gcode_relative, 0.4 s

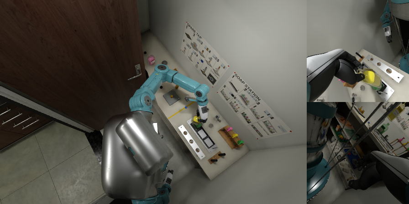R 172 -161 796, 2 3 -100, 55 84 3, 44, tips 15 18 124, 24 76 125, 6 76 125. L 395 210 1114, 0 -2 -100, -29 96 -2, 12, tips 15 -32 124, 24 -59 126, 6 -59 125. Base. Camera 95 -45 2169, 0 34 -94, 100 -6 -2

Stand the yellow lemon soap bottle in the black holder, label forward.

T1 G91 G1 X0.0 Y0.0 Z0.0 A0.0 B0.0 C0.0 S44.2
T2 G91 G1 X60.2 Y-78.8 Z-20.8 A-0.4 B-0.4 C-19.4 S0.0
